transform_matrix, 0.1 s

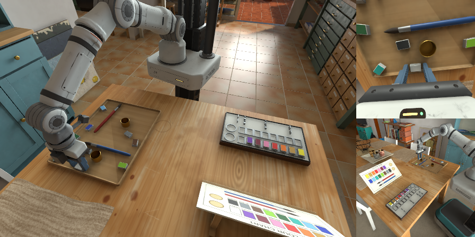R 753 62 23, 1 0 -100, -20 98 0, 38. Camera 866 519 574, -62 -36 -70, -52 86 1
matrix: -0.980 -0.200 0.005 0.753 -0.200 0.980 0.005 0.062 -0.006 0.004 -1.000 0.023; gripper: 0.038

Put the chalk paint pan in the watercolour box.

matrix: -0.979 -0.202 0.004 0.753 -0.202 0.979 0.005 0.062 -0.005 0.004 -1.000 0.023; gripper: 0.027
